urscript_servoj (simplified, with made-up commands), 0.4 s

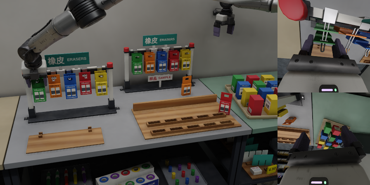R joints 20 49 -38 106 51 -91 32, 431 -329 1155, 0 1 -100, 7 -100 -1, 94. L joints 28 59 -50 37 107 -45 -59, 433 697 1058, 34 -9 -94, -25 -97 0, 57. Torso joints 719. Base. Camera -835 868 1583, 80 -42 -43, -46 -89 0
right: servoj([0.3549, 0.8554, -0.6572, 1.8520, 0.8877, -1.5830, 0.5618])
right: rq_move(0)
left: servoj([0.4865, 1.0257, -0.8743, 0.6455, 1.8710, -0.7899, -1.0301])
left: rq_move(101)
set_torso([0.719])
set_base([0.000, 0.000, 0.0000])

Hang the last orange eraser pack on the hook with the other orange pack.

right: servoj([0.3544, 0.8555, -0.6573, 1.8509, 0.8871, -1.5818, 0.5609])
left: servoj([0.4194, 1.2189, -0.9551, 0.9863, 1.8714, -0.7015, -0.8069])
left: rq_move(76)
set_base([0.000, 0.000, 0.0001])
